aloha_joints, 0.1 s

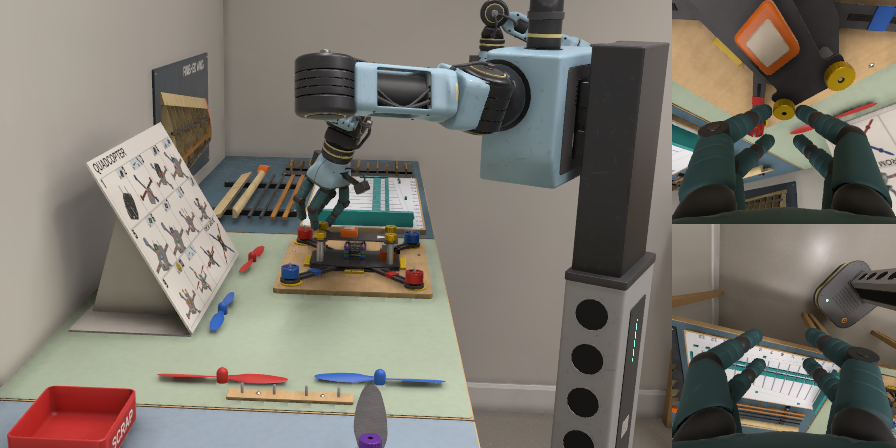R joints 116 98 -90 120 -79 114 70, 326 -423 254, 0 0 -100, -70 71 0, 42, tips 19 -29 131, 19 29 131, -19 29 131, -19 -29 131. L joints 106 63 -118 135 -115 66 159, 415 186 90, 35 -6 -93, 17 99 0, 23, tips 18 19 131, 19 -20 131, -19 -18 131, -19 18 131. Torso joints 721. Base. Camera -486 1550 509, 51 -82 -26, -84 -54 2
[1.850, 1.097, -2.064, 2.363, -2.007, 1.158, 2.767, 0.20, 0.018, 0.019, 0.131, 0.019, -0.020, 0.131, -0.019, -0.018, 0.131, -0.019, 0.018, 0.131, 2.029, 1.708, -1.565, 2.098, -1.386, 1.993, 1.221, 0.38, 0.019, -0.029, 0.131, 0.019, 0.029, 0.131, -0.019, 0.029, 0.131, -0.019, -0.029, 0.131, 0.721, 0.000, 0.000, 0.000]

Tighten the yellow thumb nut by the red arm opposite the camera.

[1.876, 1.164, -2.100, 2.342, -1.908, 1.028, 2.300, 0.14, 0.018, 0.015, 0.131, 0.019, -0.016, 0.131, -0.019, -0.015, 0.131, -0.019, 0.015, 0.131, 2.027, 1.712, -1.568, 2.101, -1.389, 1.989, 1.220, 0.38, 0.019, -0.030, 0.131, 0.019, 0.029, 0.131, -0.019, 0.029, 0.131, -0.019, -0.029, 0.131, 0.723, 0.000, 0.000, 0.000]
